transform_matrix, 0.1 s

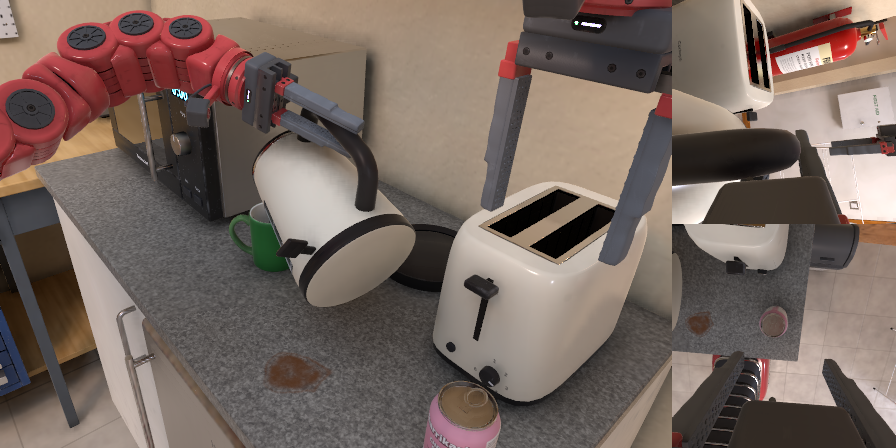R 645 -304 323, 0 0 -100, 0 -100 0, 80. L 698 -35 290, 35 -90 -27, -4 -30 95, 23. Camera 331 -436 490, 57 65 -50, 76 -65 3
right matrix: 1.000 0.000 -0.002 0.645 0.000 -1.000 0.002 -0.304 -0.002 -0.002 -1.000 0.323; gripper: 0.080
left matrix: 0.934 -0.042 0.354 0.698 0.326 -0.301 -0.896 -0.035 0.144 0.953 -0.268 0.290; gripper: 0.023

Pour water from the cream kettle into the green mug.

right matrix: 1.000 0.000 -0.001 0.644 0.000 -1.000 0.001 -0.304 -0.001 -0.001 -1.000 0.323
left matrix: 0.934 -0.044 0.354 0.697 0.326 -0.299 -0.897 -0.035 0.145 0.953 -0.265 0.293; gripper: 0.000
